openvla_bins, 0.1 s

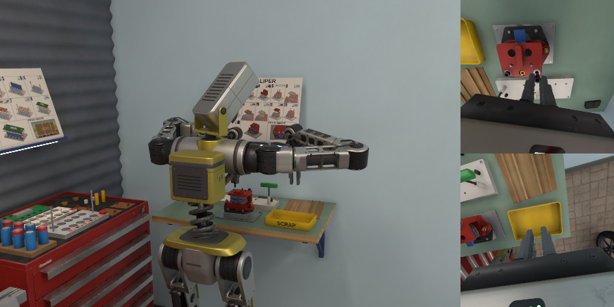R 264 114 1800, 7 94 32, 93 6 -37, 17. L 21 120 1962, 2 98 20, -80 -11 60, 11. Base. Camera 651, -1 -98 -20

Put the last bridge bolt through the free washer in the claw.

128 128 128 128 128 128 38 128 129 128 128 128 128 1 128 128 128
